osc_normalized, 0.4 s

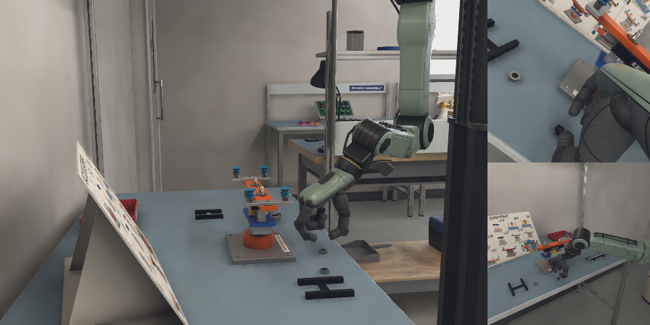R 341 321 29, 0 1 -100, 96 30 0, 14, tips 22 33 129, 23 80 131, 7 52 90, -13 48 80. Base. Camera 425 1383 389, 9 -98 -17, -100 -9 -1

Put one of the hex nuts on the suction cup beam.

[0.000, -0.002, -0.175, -0.007, -0.011, -0.014, 0.88, 0.000, 0.033, -0.001, 0.000, -0.032, 0.000, 0.000, 0.000, 0.000, 0.000, 0.000, 0.000, 0.000, 0.000, 0.000]
